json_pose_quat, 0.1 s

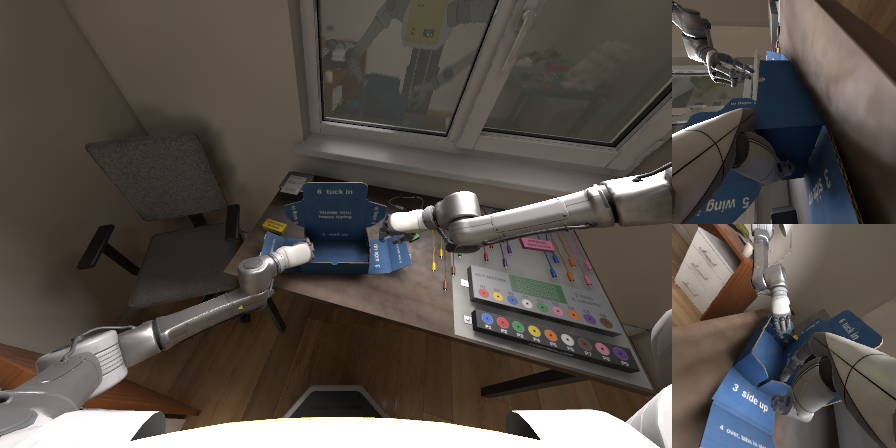R 575 -171 119, 25 15 -96, 9 98 17, 12, tips 15 31 134, 17 71 136, 7 47 80, -11 44 71. L 608 108 40, 83 0 -56, -10 98 -15, 0, tips 17 -44 134, 18 -56 136, 7 -49 68, -11 -47 60. Base. Head 0 49. Camera 132 -2 705, 66 0 -75, 0 -100 0
{"right": {"position": [0.575, -0.171, 0.119], "rotation": [0.120, 0.054, 0.988, 0.080], "gripper": 0.012, "thumb": [0.015, 0.031, 0.134], "index": [0.017, 0.071, 0.136], "middle": [0.007, 0.047, 0.080], "ring": [-0.011, 0.044, 0.071]}, "left": {"position": [0.608, 0.108, 0.040], "rotation": [0.465, -0.080, 0.881, -0.043], "gripper": 0.000, "thumb": [0.017, -0.044, 0.134], "index": [0.018, -0.056, 0.136], "middle": [0.007, -0.049, 0.068], "ring": [-0.011, -0.047, 0.060]}, "base": [0.000, 0.000, 0.000], "head": [-0.001, 0.849]}

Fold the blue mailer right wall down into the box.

{"right": {"position": [0.576, -0.206, 0.122], "rotation": [0.162, 0.050, 0.973, 0.157], "index": [0.016, 0.071, 0.135], "ring": [-0.011, 0.043, 0.071]}, "left": {"position": [0.609, 0.109, 0.037], "rotation": [0.466, -0.082, 0.880, -0.043], "thumb": [0.022, -0.076, 0.118], "index": [0.024, -0.027, 0.121]}, "head": [0.001, 0.849]}
